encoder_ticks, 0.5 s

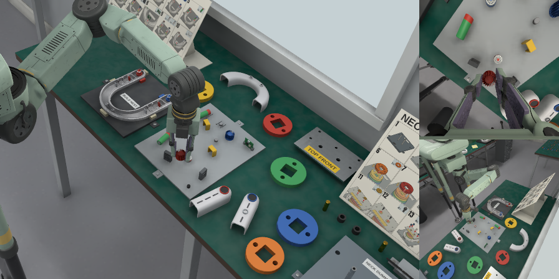R joints -25 109 84 114 71 87 -137, 589 -248 70, 0 -1 -100, 75 -66 1, 26. Torso joints 588. Base. Camera -10 -937 1093, 49 48 -73, 77 -63 10
1760,3284,3006,3340,2853,3041,485,26,588,0,0,2048

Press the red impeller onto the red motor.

1511,3250,2948,3365,2858,3100,693,17,588,0,0,2048
